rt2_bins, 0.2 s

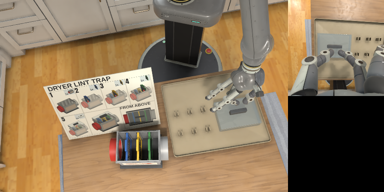R 415 343 141, 31 11 -95, 43 -90 4, 12, tips 0 -19 176, 30 122 159, 0 16 178, -30 124 157. Camera 854 179 1139, -33 -20 -92, -30 95 -10

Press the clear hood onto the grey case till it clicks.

0 128 128 128 128 128 128 236 128 128 128 128 128 128 128 128 128 128 128 128
